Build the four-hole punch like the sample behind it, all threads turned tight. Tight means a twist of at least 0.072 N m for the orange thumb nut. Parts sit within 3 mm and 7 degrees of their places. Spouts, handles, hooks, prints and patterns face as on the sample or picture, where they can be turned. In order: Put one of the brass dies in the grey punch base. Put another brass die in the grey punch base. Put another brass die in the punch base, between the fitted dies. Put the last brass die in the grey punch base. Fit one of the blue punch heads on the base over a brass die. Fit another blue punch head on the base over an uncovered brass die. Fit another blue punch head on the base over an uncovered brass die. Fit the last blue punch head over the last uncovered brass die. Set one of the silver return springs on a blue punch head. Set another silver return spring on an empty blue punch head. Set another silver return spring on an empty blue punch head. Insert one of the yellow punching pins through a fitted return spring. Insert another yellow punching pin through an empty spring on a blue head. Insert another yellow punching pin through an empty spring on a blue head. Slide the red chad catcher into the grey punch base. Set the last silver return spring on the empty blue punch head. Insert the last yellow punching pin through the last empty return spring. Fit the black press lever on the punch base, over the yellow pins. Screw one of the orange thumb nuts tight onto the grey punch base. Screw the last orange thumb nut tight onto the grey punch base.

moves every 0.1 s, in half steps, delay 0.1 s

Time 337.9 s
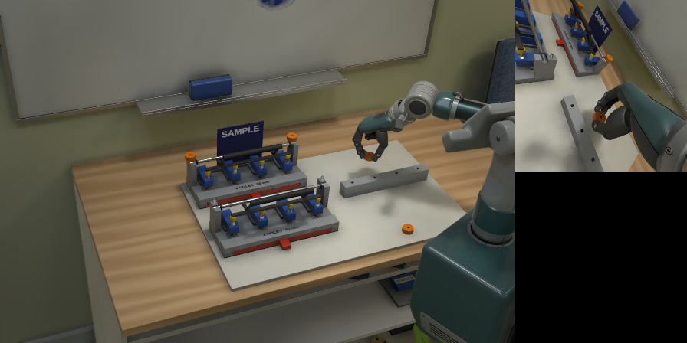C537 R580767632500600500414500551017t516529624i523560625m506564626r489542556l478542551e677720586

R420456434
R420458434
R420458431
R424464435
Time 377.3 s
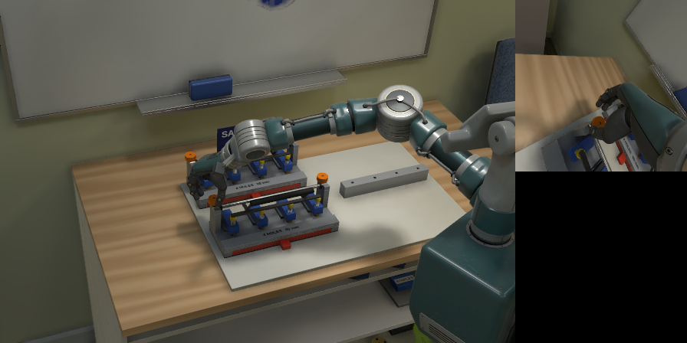C537 R479767582500600499415500552040t517518624i524573626m507573625r490540566l479539560e583701578

R471498522t499507499
R489498536t498505500
R508498535t497502500
R526500527t497499500
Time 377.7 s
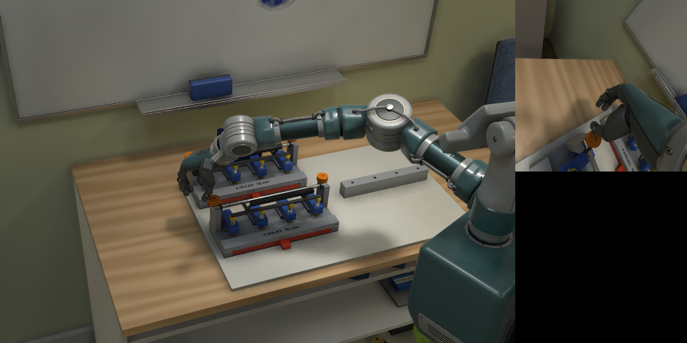C537 R474766588500600500415500552032t517526624i524573626m507573625r490540566l479539560e578705574

R536500509t497497500
R536500490t499495501e530484520
R529498472t499494501e520478511
R514498461t501493501
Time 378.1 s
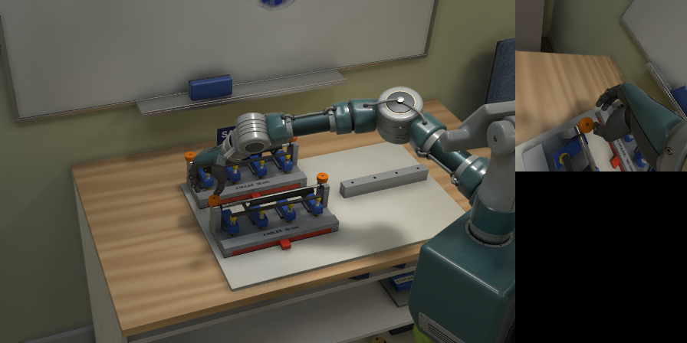C537 R482767590500600500415500552033t514525624i524573626m507573625r490540566l479539560e584703579

R501500463t502494501
hold
Rt503500500
Rt503501500
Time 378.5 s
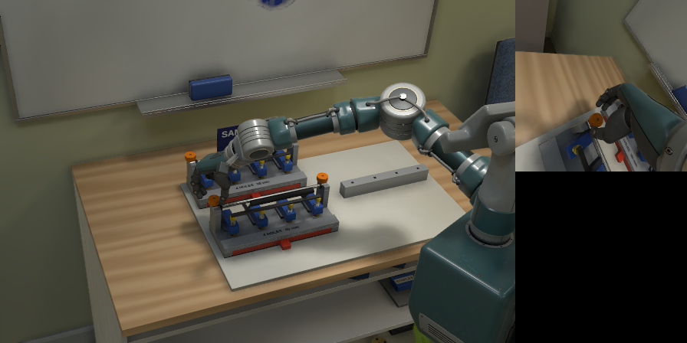C537 R482767584500600500415500552040t514517625i524573626m507573625r490540566l479539560e585701579

Rt503502500
R500498497t502503500
Rt501504500
Rt501504499
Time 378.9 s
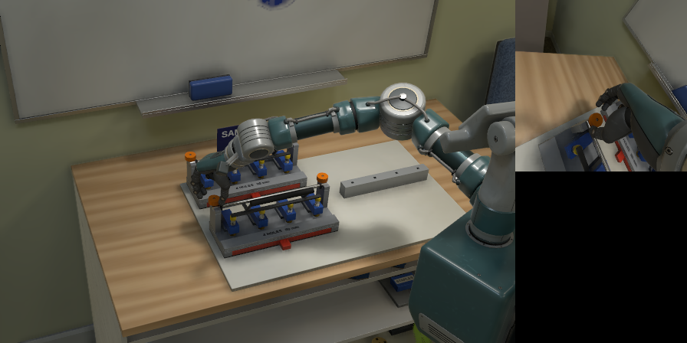C537 R482767584500600500415500552040t516518625i524573626m507573625r490540566l479539560e585701579

Rt501504499
R497498497t501505499
hold
Rt500506499
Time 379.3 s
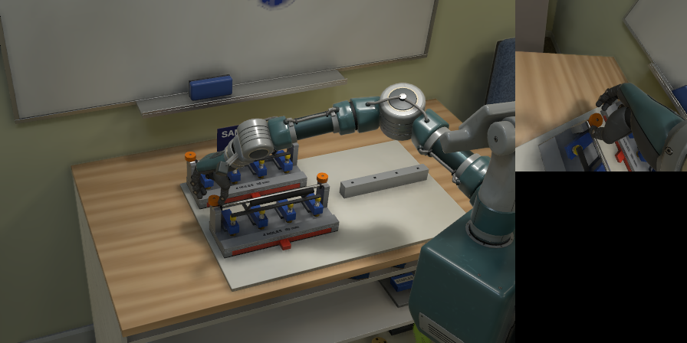C537 R482767584500600500415500552040t516518624i524573626m507573625r490540566l479539560e585701579

hold
Rt500507499
R497498497
R484498491t500508499
R470498486
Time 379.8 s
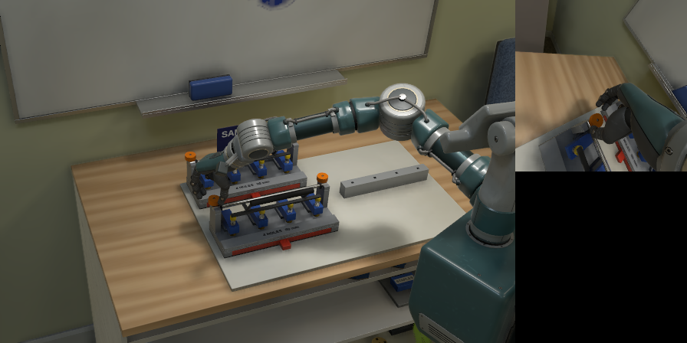C537 R482767584500600499415500552040t515518624i524573626m507573625r490540566l479539560e585701579

R460498496t500509499
R464498516t499510499
R480498530
R500500535t498503500
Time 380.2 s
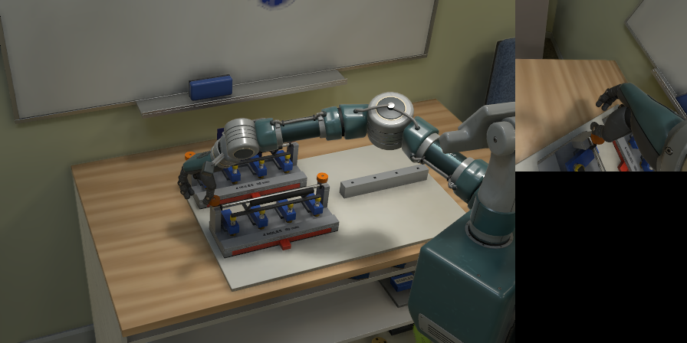C537 R475767584500600499415500552033t517525624i524573626m507573625r490540566l479539560e578704574

R517498529t499497500
R530498517t500494501
R535498500e529486522
R535500483t500494501e526478516
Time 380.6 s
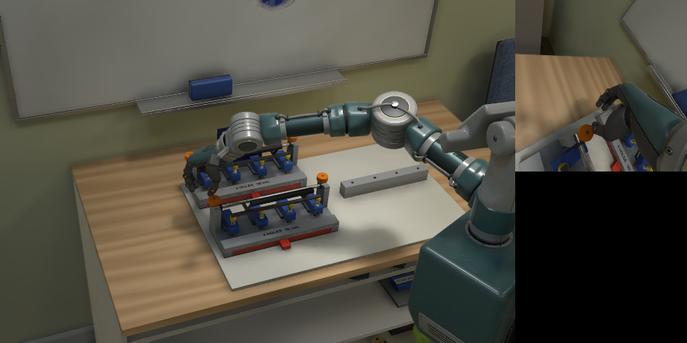C537 R478767591500600500415500552032t515526624i524573626m507573625r490540566l479539560e581705577

R521500465t501493501e513484507
R507500457
R499500469t504496500
Rt504500500
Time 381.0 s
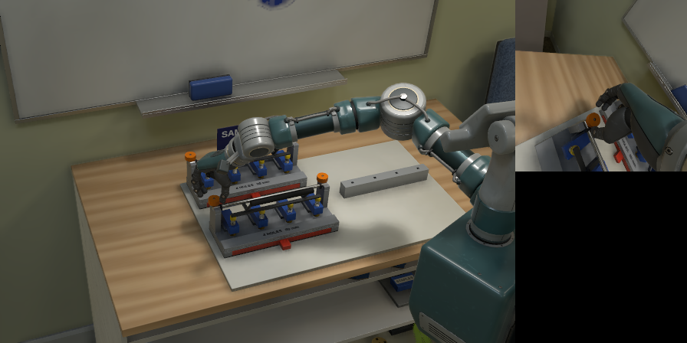C537 R482767585500600500415500552040t513518625i524573626m507573625r490540566l479539560e585701579

hold
Rt502503500
hold
Rt501504500
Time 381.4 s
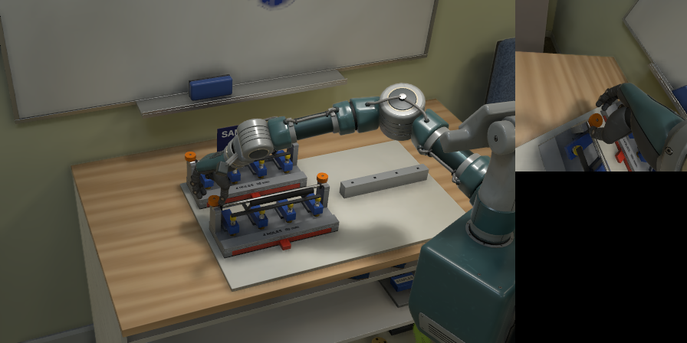C537 R482767584500600500415500552041t516517625i524573626m507573625r490540566l479539560e585701579

Rt501504500
R496500496t500505499
R485500489t500505499
R473498485t500506499
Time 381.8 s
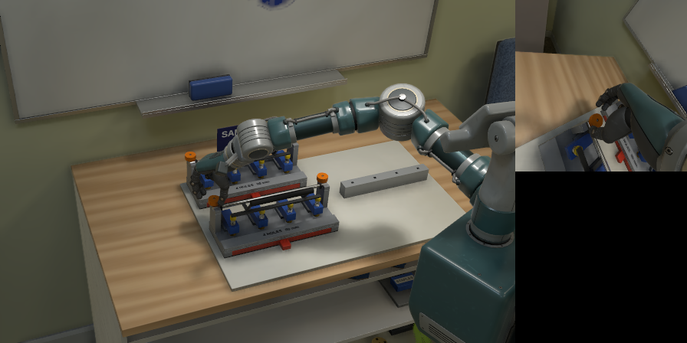C537 R482767584500600499415500552040t516517625i524573626m507573625r490540566l479539560e585701579

R464498494t500507499
R465498508t500508499
R477500525t498508499
R493500534
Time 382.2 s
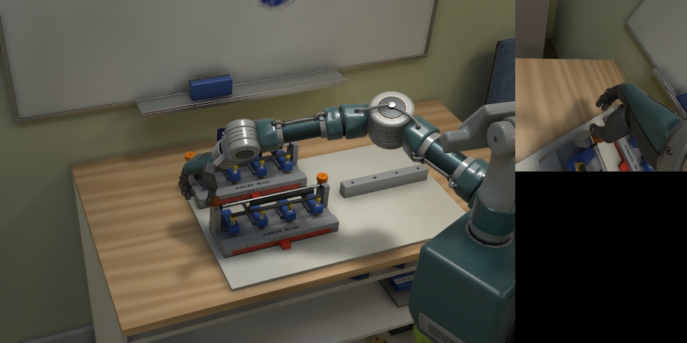C537 R475767584500600499415500552035t517523624i524573626m507573625r490540566l479539560e579704575

R510498534t497502500
R524498525t497499500
R533500509t499496501
R535500494t500495501e529482519
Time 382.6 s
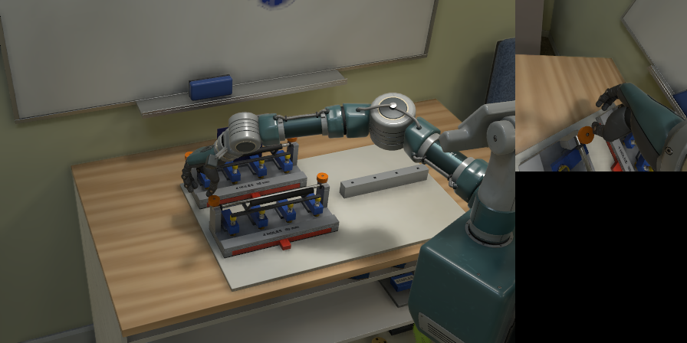C537 R477767591500600500415500552032t515526624i524573626m507573625r490540566l479539560e580706576

R529498478t501495501
R517498464t501495501
R499500460t502496500
R487498464
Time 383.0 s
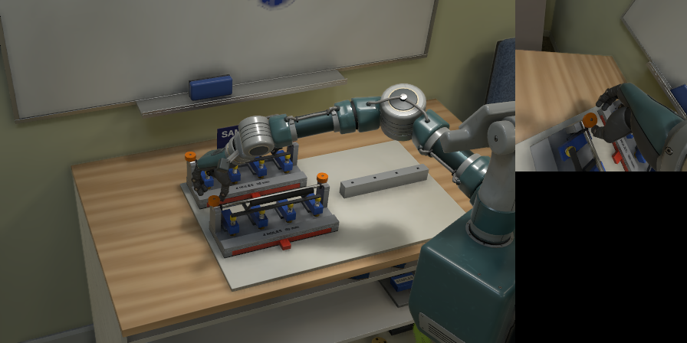C537 R483767587500600500415500552038t512519625i524573626m507573625r490540566l479539560e586702580

R501498476t504501500
R519498491501494499500t503503500
R523500499500468500500t501503500
R511500500500438500500t499502500
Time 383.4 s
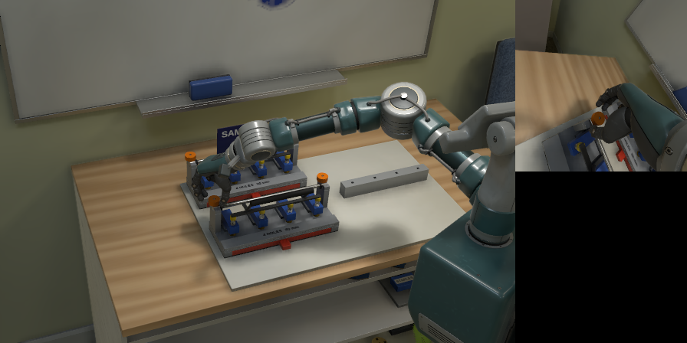C537 R484767583500600500412500548039t516519625i524573626m507573625r490540566l479539560e586701580

R503502500500424500500
R499500499500424500500
R498500496500424500500
R500500497500420500500
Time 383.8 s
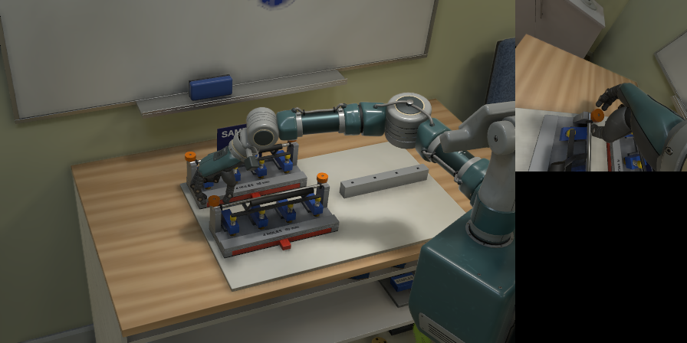C537 R484767583500600500400500497037t515521625i524573626m507573625r490540566l479539560e590710584

R501500499500418500500
R500500497500420500500
R501500496501432501500
R503500494501462501500
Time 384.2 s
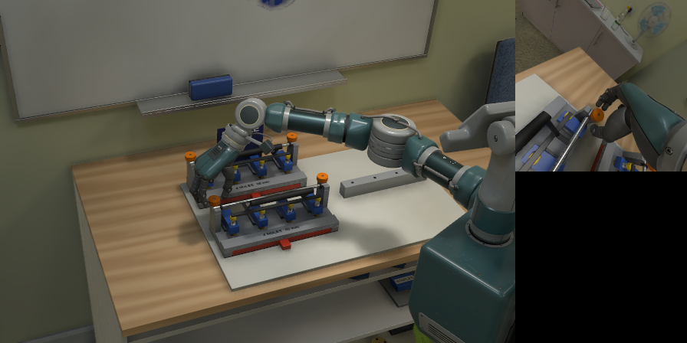C537 R484767583500600499414500449037t515521625i524573626m507573625r490540566l479539560e582720579

hold
hold
hold
hold
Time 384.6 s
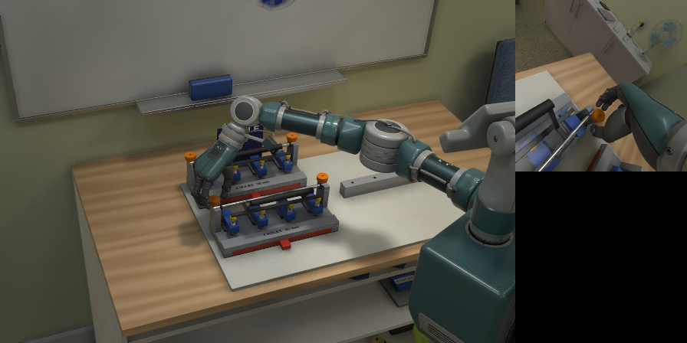C537 R484767583500600500424500435037t515521625i524573626m507573625r490540566l479539560e578721575

R501500496500500500500
R500498497t500505500i499495500m500496500
Ri499494500m500495500
R499496499t500505500i500494500m500495500
Rt500505500i500494500m500495500
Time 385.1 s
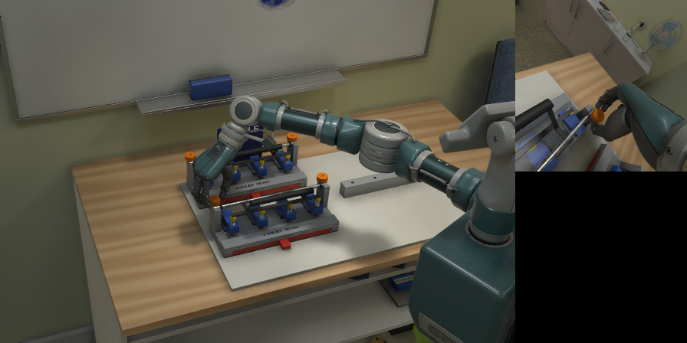C537 R484767583500600500424500435029t515525625i523568626m506569625r490540566l479539560e577721575

Rt500505500i500494500m500495500
Rt500505500i500499500m500495500
R503500497t500500499m500495500
Rt500502499i500496499m500499500
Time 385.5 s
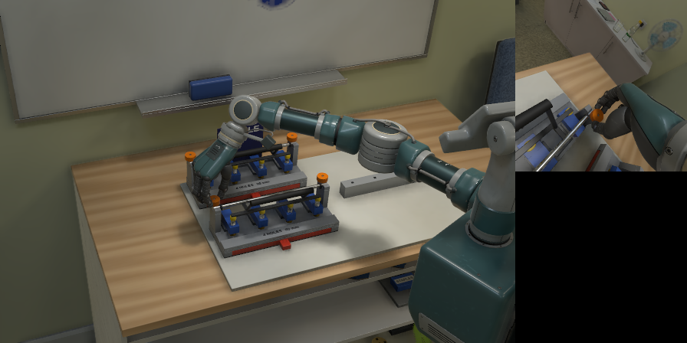C537 R484766583500600500424500435022t515528625i524566626m507564626r490540566l479539560e577720574

Rt501508498i499492498m500497498r500500499l500500499
Rt501513497i499490498m499495498r500500497l500500497
Rt501514497m499494498
Rr500500497l501500497
Rt502513496i498491497r500500497l501500498
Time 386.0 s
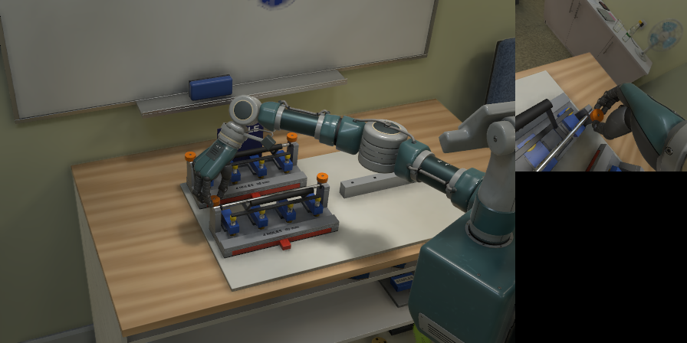C537 R484767583500600500424500435019t515530624i524564626m506563625r490540563l479539557e577720574

R503500497501510499500i498490497m500494497l500500498
R501498499501538499500t502514496r500500497l500500498
R501498499501564501500t502515496l500500498
R503498497501576501500t502516496i498490497r500500497l500501498e560476544
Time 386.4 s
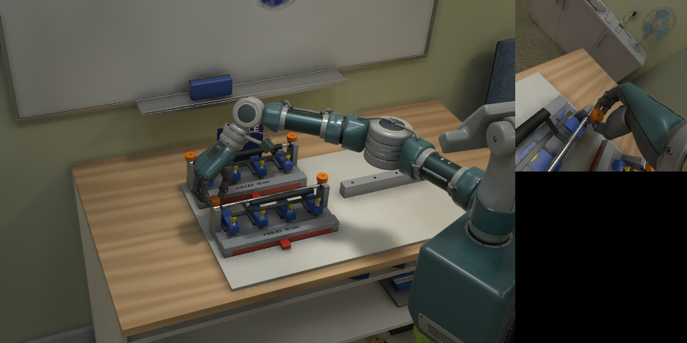C537 R484767583501600500417501444019t515530624i524564626m506562625r491540561l479539555e581720578

R501498499501580501500l500501498
R500498497501580501500i498489497r499501498l500501498
R500498497500578503500e506442500
R500498497499578501500
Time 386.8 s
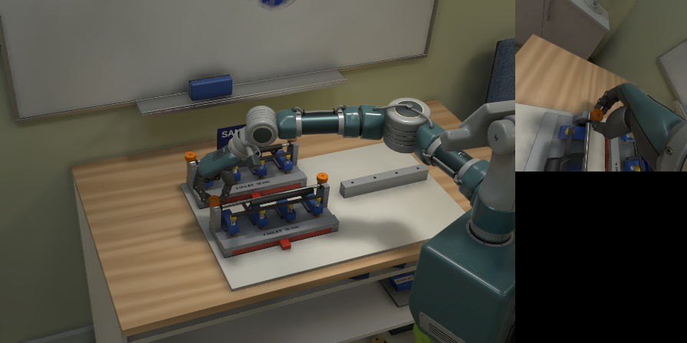C537 R484767583500600500400500505019t515530624i524564626m506563625r490541557l479541552e590713585

R500496497500582500500r500501499l500501499
R499496499500572500500
R499496499501544501500
R499496499500518500500t503516495r500502499
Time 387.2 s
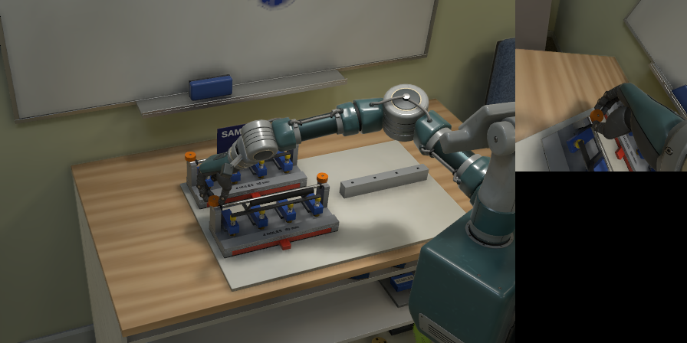C537 R484767583500600500416500554019t514529625i524563626m506562625r490542556l478542551e587703581

hold
hold
hold
R499496499500518500500
R499496499500534500500
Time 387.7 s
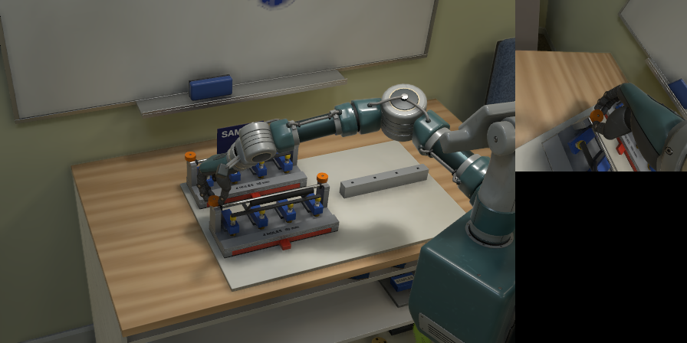C537 R484767583500600500418500557019t514529624i524563626m506562624r490543556l478542551e586702580

R500496497501528501500
R500496497500514500500
R500496500500506500500t506517495
hold
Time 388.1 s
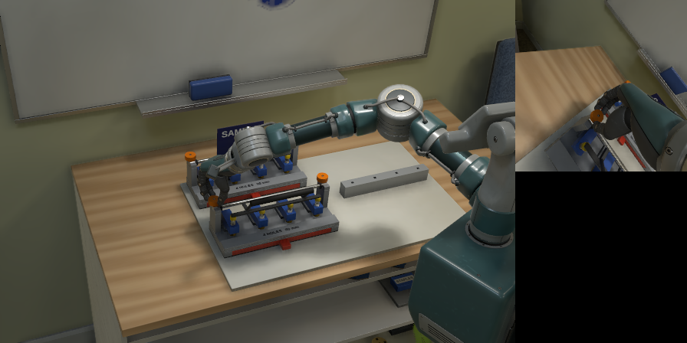C537 R484767583500600501429500571019t513529624i524563626m506562624r490543556l478542551e583701578

hold
R499498499500518500500
R500496497499534501500e474494478
R500496497500530500500m500496499
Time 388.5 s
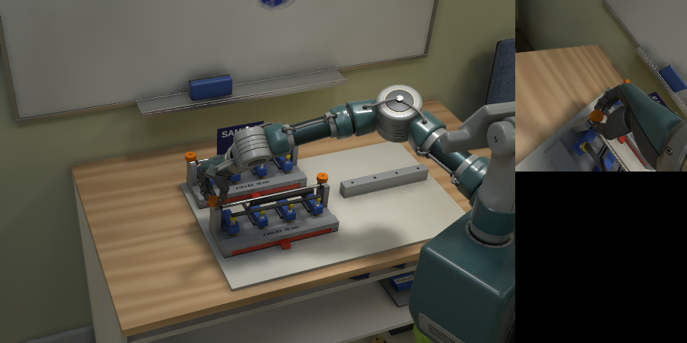C537 R484767583500600501433500574019t514528625i524562626m506562624r490543556l478542551e582701577

R499498499500514500500
hold
R500496500500502500500t508518495i498492497m500495498
hold
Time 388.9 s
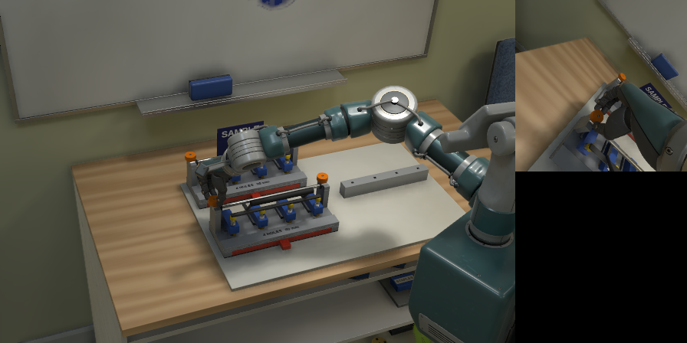C537 R484767583500600500443500582019t512528624i524562626m506562625r490543556l478542551e580700574

hold
R500498497500520500500
R500498497499534501500
R499498499500528500500t509518495
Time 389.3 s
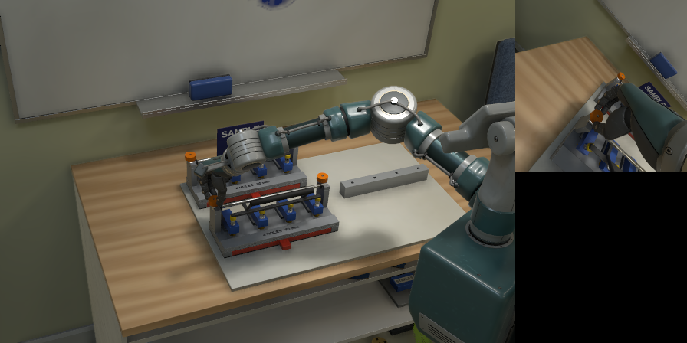C537 R484767583500600501448500585019t512528624i524562625m506562625r490543556l478542551e578700573

R500498497500516500500
Rt513518495
hold
hold
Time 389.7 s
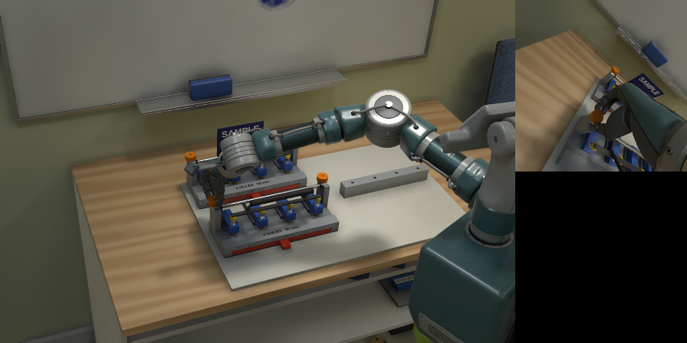C537 R484767583500600501460499592019t511528624i524562625m506563625r490543556l478542551e576701571

R499496499t506509498i499496499m500497499
Rt499500500i500499500m500499500
Rt500499500i500501500m500501500
R498494496t500499500i500502500m500503500
R500482494t501499500i500503500m500503500
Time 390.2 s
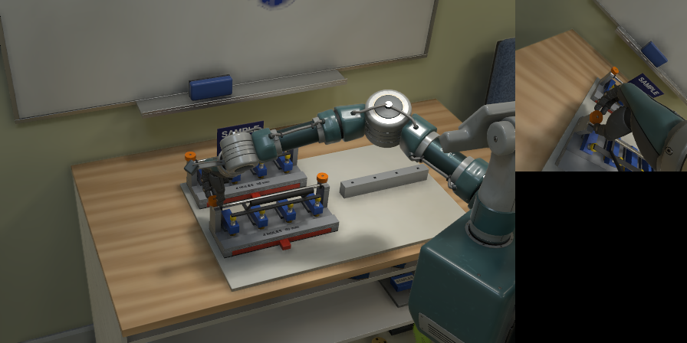C537 R484767584500600501460499592022t509526625i524563626m506562625r490543556l478542551e576701571

R501466496t501499500i500503500m500504500
R503444497t503494500i500508500m500507500r500498504l500499503
R503426497t503495500e505462491
R507416493t504497500r500498507l501498506
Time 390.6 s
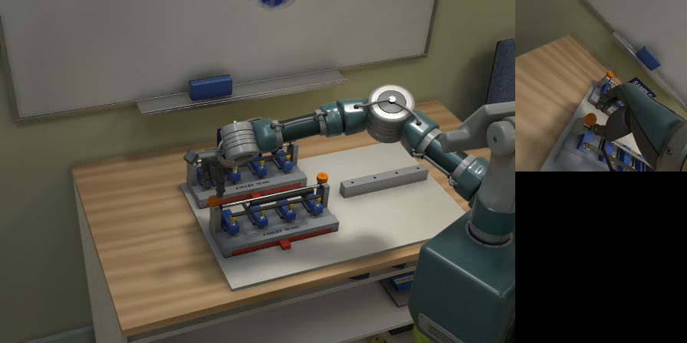C537 R484758583500600500460500592032t511522625i524569626m506569625r490542558l478541552e577698571

R515416487l500499504
R534428475m500501500l500500503
R554444463r500500502l500500502
R568466454r500500502e547460519
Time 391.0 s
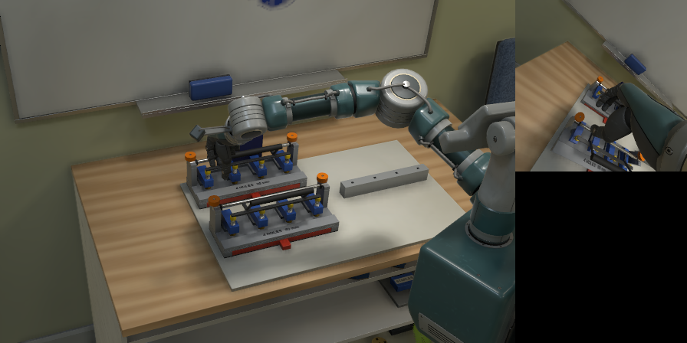C537 R489741580500600501460499592036t514521625i524572626m506572625r490541563l478540557e581688571

R575484449r500500502e550464519
R577494446l501500501e549472518
R573498448e543478515
R555498458
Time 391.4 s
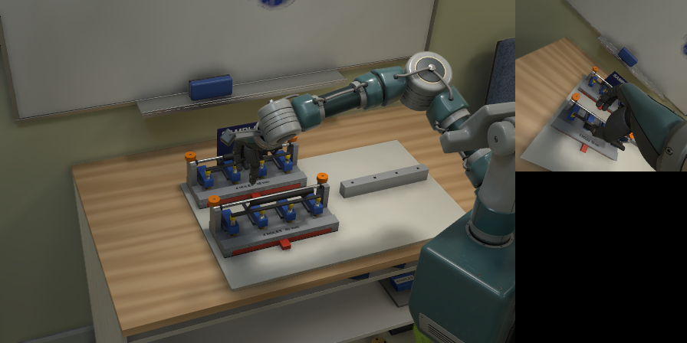C537 R505738570499600501460499592037t514521625i524572626m506572625r490541565l479540559e592680575

R537500472l500499501
R516500485
R505500494
hold
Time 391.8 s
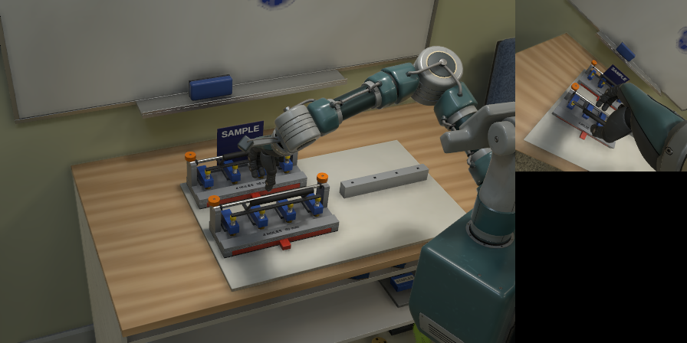C537 R512738565500600501460499592037t514521625i524572626m506572625r490541566l479539560e597677577

hold
hold
hold
hold
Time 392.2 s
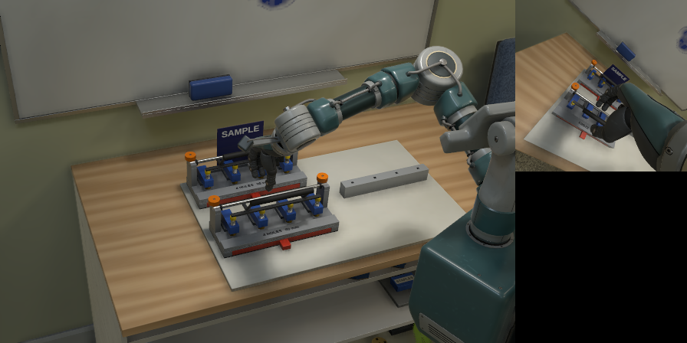C537 R512738565500600500460500592037t514521625i524572626m506572625r490541566l479539560e597677577

hold
hold
hold
hold
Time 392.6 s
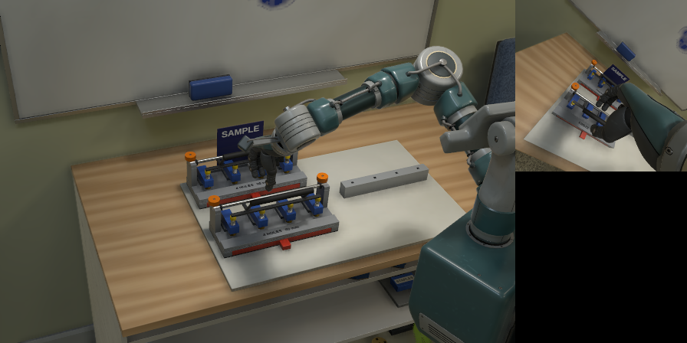C537 R512738565500600500460500592037t514521625i524572626m506572625r490541566l479539560e597677577

done
